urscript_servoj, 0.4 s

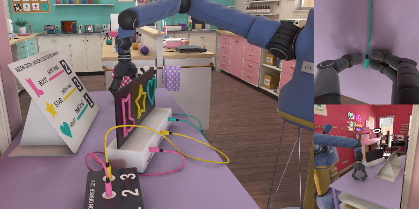R joints 131 58 -137 99 -77 18 116, 724 -554 7, -1 0 -100, 99 13 -1, 19, tips 0 -21 159, 15 20 160, -15 20 160. Torso joints 504. Base. Camera 1203 697 391, -43 -85 -30, -89 46 -1
servoj([2.2890, 1.0157, -2.3917, 1.7222, -1.3486, 0.3188, 2.0304])
rq_move(224)
set_thumb([0.000, -0.021, 0.159])
set_index([0.015, 0.020, 0.160])
set_middle([-0.015, 0.020, 0.160])
set_torso([0.504])
set_base([0.000, 0.000, 0.0000])

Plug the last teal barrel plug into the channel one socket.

servoj([2.2803, 1.0178, -2.3901, 1.7244, -1.3416, 0.3125, 2.0337])
rq_move(223)
set_middle([-0.015, 0.020, 0.161])
set_base([0.000, 0.000, -0.0001])
